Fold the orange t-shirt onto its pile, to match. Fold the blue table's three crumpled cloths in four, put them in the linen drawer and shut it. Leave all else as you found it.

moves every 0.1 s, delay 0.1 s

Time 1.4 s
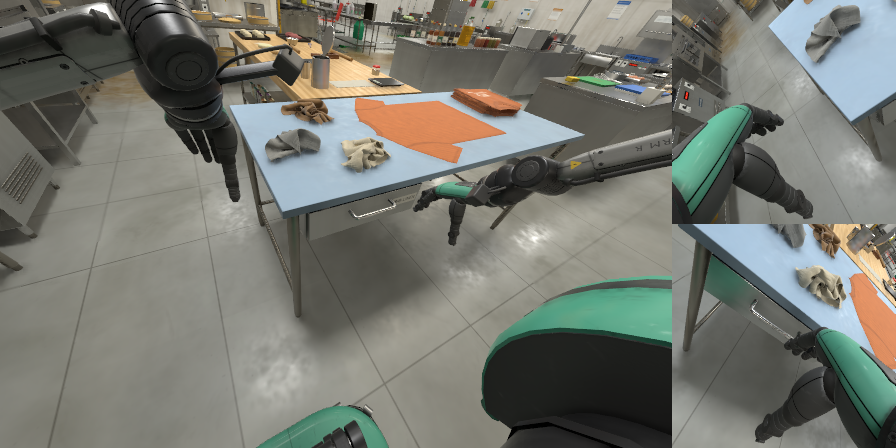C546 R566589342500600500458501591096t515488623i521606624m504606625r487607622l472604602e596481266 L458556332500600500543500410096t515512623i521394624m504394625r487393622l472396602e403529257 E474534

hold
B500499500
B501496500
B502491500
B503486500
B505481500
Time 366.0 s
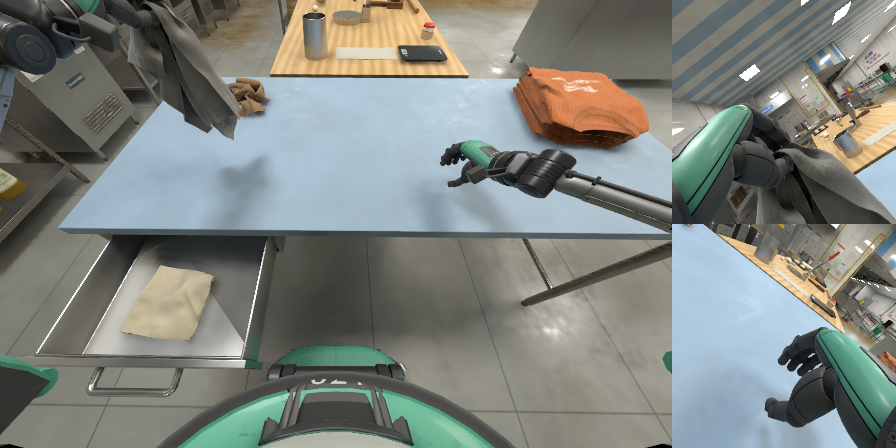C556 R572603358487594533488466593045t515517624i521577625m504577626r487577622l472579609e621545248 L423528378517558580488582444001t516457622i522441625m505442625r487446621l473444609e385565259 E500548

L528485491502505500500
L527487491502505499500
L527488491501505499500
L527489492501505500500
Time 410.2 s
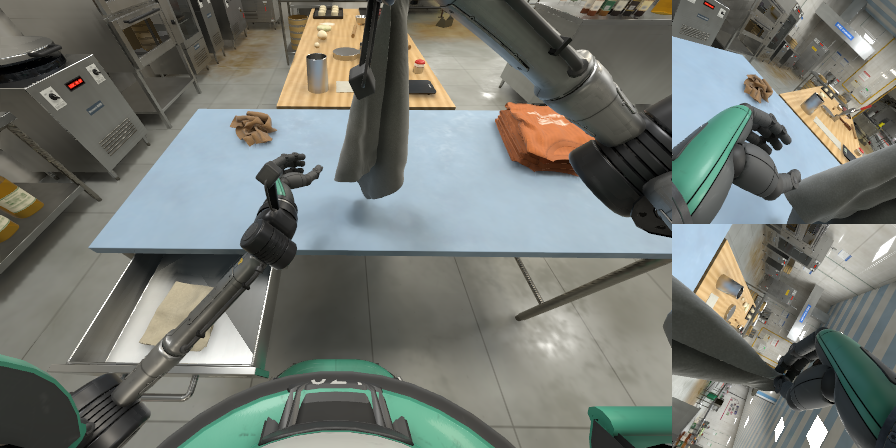C553 R518512366564518575424500565000t516544622i521558625m504555624r487553622l472555609e579536298 L483577349561520577578500438034t515478624i521429625m504428625r487428622l473426609e417600242 E500548

hold
hold
hold
hold
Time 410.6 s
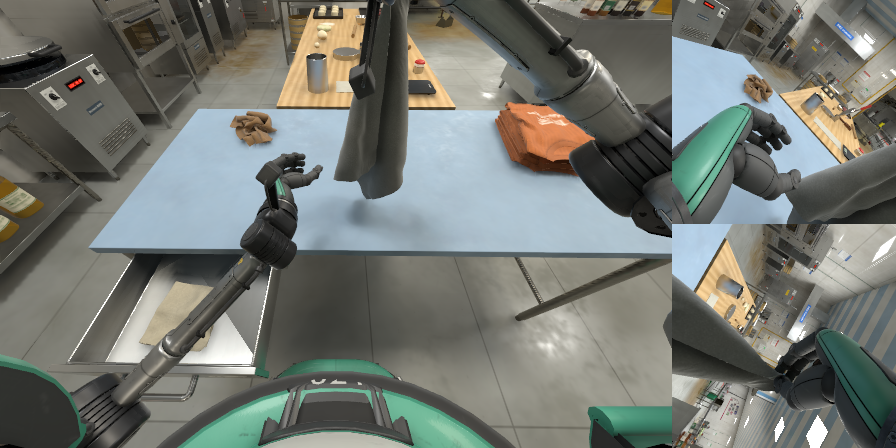C553 R518512366564518575424500565000t516544622i521558625m504555624r487553622l472555609e579536298 L483577349561520577578500438034t515478624i521429625m504428625r487428622l473426609e417600242 E500548

hold
hold
hold
hold
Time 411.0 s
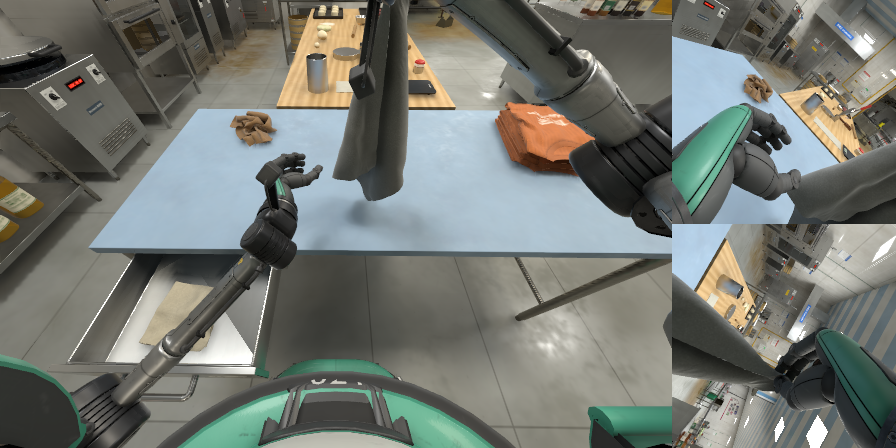C553 R518512366564518575424500565000t516544622i521558625m504555624r487553622l472555609e579536298 L483577349561520577578500438034t515478624i521429625m504428625r487428622l473426609e417600242 E500548

hold
hold
hold
hold
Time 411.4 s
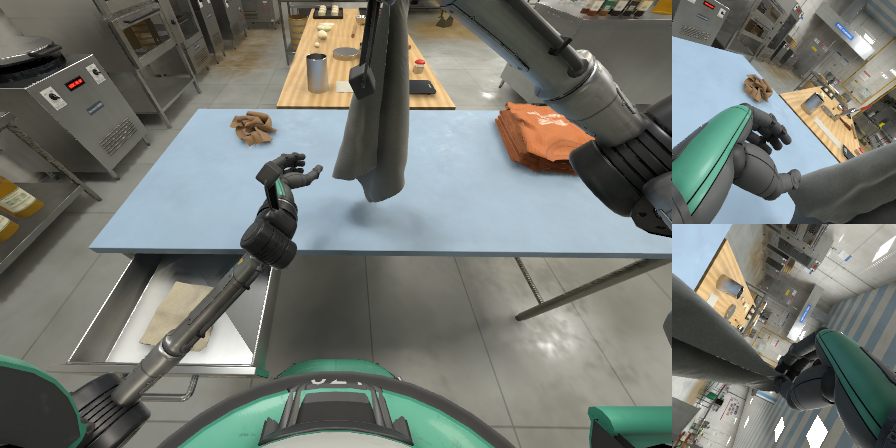C553 R518512366564518575424500565000t516544622i521558625m504555624r487553622l472555609e579536298 L483577349561520577578500438034t515478624i521429625m504428625r487428622l473426609e417600242 E500548

hold
hold
hold
hold
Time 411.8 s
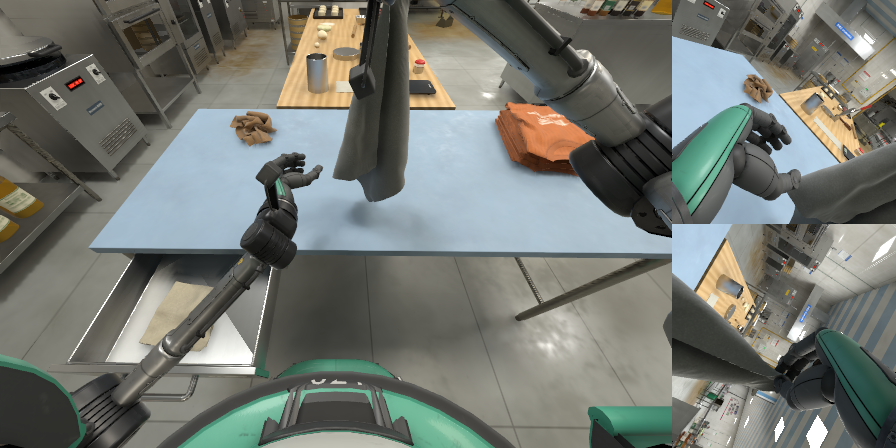C553 R518512366564518575424500565000t516544622i521558625m504555624r487553622l472555609e579536298 L483577349561520577578500438034t515478624i521429625m504428625r487428622l473426609e417600242 E500548

hold
hold
hold
hold
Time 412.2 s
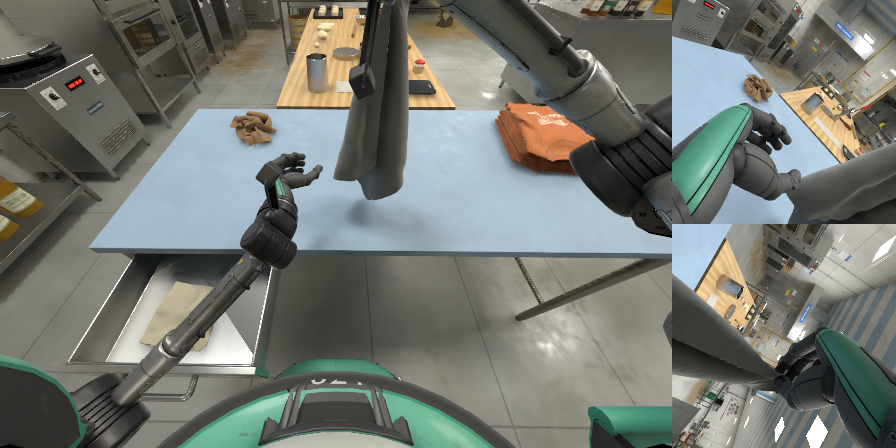C553 R518512366564518575424500565000t516544622i521558625m504555624r487553622l472555609e579536298 L483577349561520577578500438034t515478624i521429625m504428625r487428622l473426609e417600242 E500548

hold
hold
hold
hold
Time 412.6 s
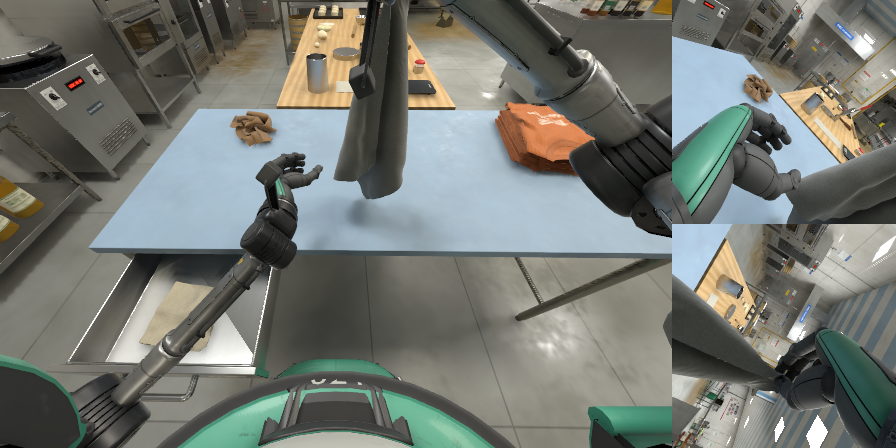C553 R518512366564518575424500565000t516544622i521558625m504555624r487553622l472555609e579536298 L483577349561520577578500438034t515478624i521429625m504428625r487428622l473426609e417600242 E500548

hold
hold
hold
hold
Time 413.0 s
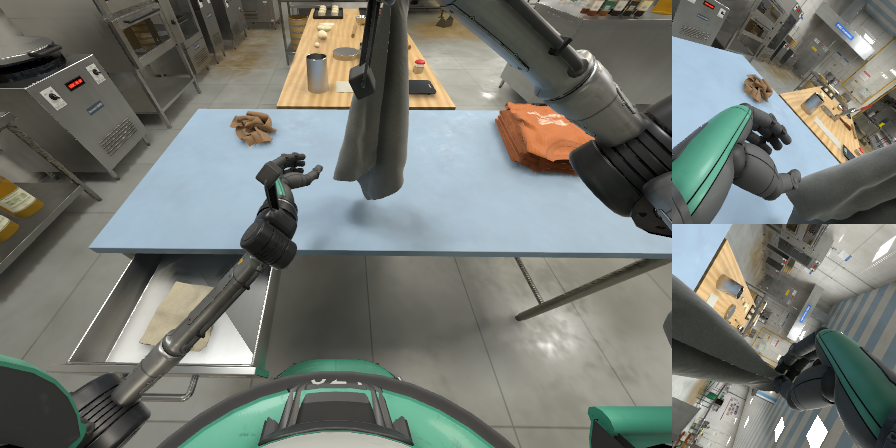C553 R518512366564518575424500565000t516544622i521558625m504555624r487553622l472555609e579536298 L483577349561520577578500438034t515478624i521429625m504428625r487428622l473426609e417600242 E500548

hold
hold
hold
hold
